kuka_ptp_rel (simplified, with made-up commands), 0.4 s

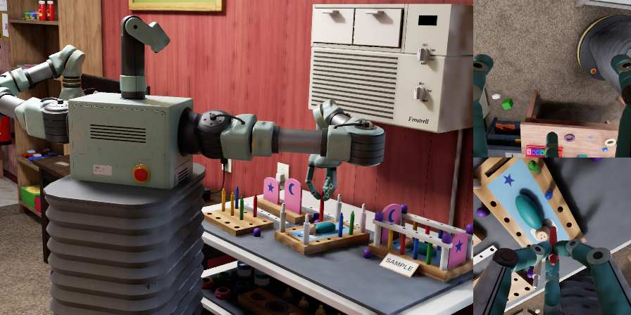R joints 122 92 -116 122 -127 117 7, 315 -467 169, 0 1 -100, -97 26 0, 6, tips 0 -9 146, 10 6 146, -11 6 146. L joints 98 71 -71 117 -133 146 -99, 369 372 288, 0 0 -100, 0 -100 0, 142, tips 0 82 147, 71 -41 147, -71 -41 147. Torso joints 315. Base. Camera -1393 -652 669, 94 25 -23, 26 -97 2

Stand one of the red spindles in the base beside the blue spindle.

R: PTP_REL {A1 -3.54, A2 1.49, A3 -2.59, A4 -1.22, A5 -0.13, A6 -7.06, A7 1.16}
R: GRIP(0.0)
